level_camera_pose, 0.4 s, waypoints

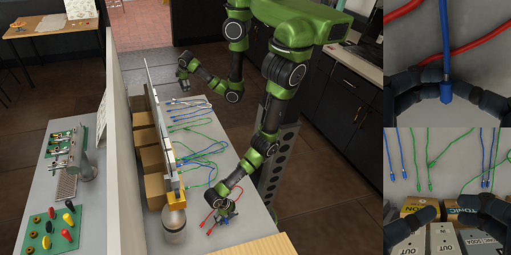R -66 879 1358, 4 98 -17, 44 -17 -88, 23, tips 0 -21 130, 12 20 130, -12 19 130. L 154 1230 646, 2 100 -8, 95 1 31, 8, tips 0 12 127, 12 -11 129, -12 -13 130. Base. Camera 1229, -1 66 75, 100 2 0
R483720589504598483544483412023t500500500i500500500m500500500 L539807411502600492595501531008t500500500i500500500m500500500 B500500500

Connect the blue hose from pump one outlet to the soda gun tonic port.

Rt500499500 L539807411503600492595500531000t500484489i500514492m500515491
